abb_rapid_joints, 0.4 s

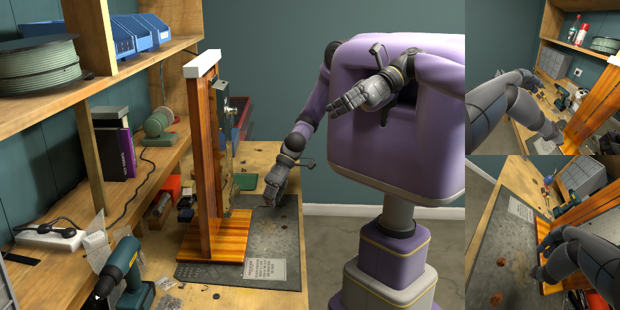R joints -2 30 -28 119 1 -66 25, 387 -218 100, 11 -13 -99, 97 22 8, 28, tips 17 19 105, 26 62 107, 7 62 107. L joints 87 33 -77 138 -149 93 -34, 422 39 473, 43 -69 -58, -87 -50 -4, 83, tips 17 11 104, 26 -92 107, 7 -92 107. Torso joints 567. Camera 1137 591 718, -54 -75 -38, -80 60 -5
T_ROB_R: MoveAbsJ [-1.8,29.9,-27.9,119.1,0.7,-66.0,24.9], vmax, fine, tool0;
T_ROB_R: g_MoveTo 27.9;
T_ROB_R: Set_thumb [17.0,18.6,105.5];
T_ROB_R: Set_index [26.3,62.1,106.6];
T_ROB_R: Set_middle [7.2,62.1,106.6];
T_ROB_L: MoveAbsJ [86.8,33.4,-77.4,138.3,-148.6,92.7,-34.2], vmax, fine, tool0;
T_ROB_L: g_MoveTo 82.6;
T_ROB_L: Set_thumb [16.8,10.8,104.2];
T_ROB_L: Set_index [26.3,-91.8,106.6];
T_ROB_L: Set_middle [7.2,-91.8,106.6];
Set_torso [566.8];

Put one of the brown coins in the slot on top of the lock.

T_ROB_R: MoveAbsJ [-1.6,26.2,-25.4,112.3,5.0,-66.9,30.7], vmax, fine, tool0;
T_ROB_R: g_MoveTo 28.2;
T_ROB_R: Set_thumb [17.1,18.3,105.3];
T_ROB_R: Set_index [26.3,62.1,106.9];
T_ROB_R: Set_middle [7.2,62.1,106.9];
T_ROB_L: MoveAbsJ [86.9,33.4,-77.3,138.3,-148.4,92.8,-34.2], vmax, fine, tool0;
